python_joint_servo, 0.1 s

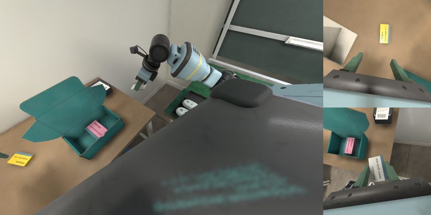R joints 69 43 -40 112 68 -87 11, 520 -190 229, 36 38 -86, 65 -76 -6, 43. L joints 77 61 -58 101 61 -92 68, 518 409 164, 23 17 -96, 55 -83 -1, 79. Torso joints 474. Base. Camera 127 -43 585, 48 -35 -80, -59 -81 0
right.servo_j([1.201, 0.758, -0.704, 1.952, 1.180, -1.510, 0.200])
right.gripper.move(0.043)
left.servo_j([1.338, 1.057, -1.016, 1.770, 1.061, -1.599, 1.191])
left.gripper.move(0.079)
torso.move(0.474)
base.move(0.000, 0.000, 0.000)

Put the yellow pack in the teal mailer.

right.servo_j([1.198, 0.758, -0.706, 1.949, 1.180, -1.507, 0.197])
right.gripper.move(0.035)
left.servo_j([1.306, 0.969, -1.027, 1.580, 0.947, -1.517, 1.204])
torso.move(0.475)
